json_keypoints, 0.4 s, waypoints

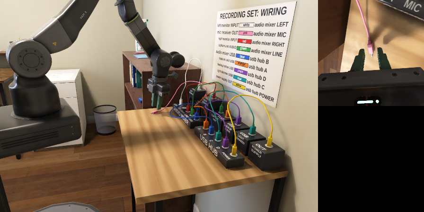R 550 -2 803, -2 16 -99, 10 -98 -16, 28. Base. Camera 19 -835 1153, 52 79 -34, 84 -55 0
{"arm": {"points": [552.6, -21.2, 921.4, 547.9, 21.9, 806.9, 552.7, -25.2, 799.1]}, "base": [0.0, 0.0, 0.000]}

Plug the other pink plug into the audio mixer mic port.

{"arm": {"points": [552.4, -14.9, 895.3, 546.0, 27.4, 780.6, 553.1, -19.5, 773.0]}, "base": [-0.2, 0.0, 0.000]}
